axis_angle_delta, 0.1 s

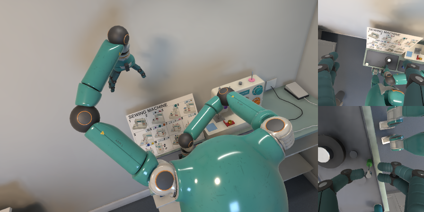R 259 59 59, 0 0 -100, -99 16 0, 23, tips 0 -20 129, 12 20 130, -12 19 131. L 423 230 602, 27 6 -96, 14 -99 -2, 126, tips 0 75 145, 12 -74 147, -12 -74 147. Base. Camera -405 251 1136, 75 -12 -65, -29 -94 -17

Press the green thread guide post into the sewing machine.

right position: 0.1 0.1 -0.1; rotation: 0.00 0.00 -1.00 4.0; thumb: 0.0 0.0 0.0; index: 0.0 0.0 0.0; middle: 0.0 0.0 0.0
left position: 0.0 0.0 0.0
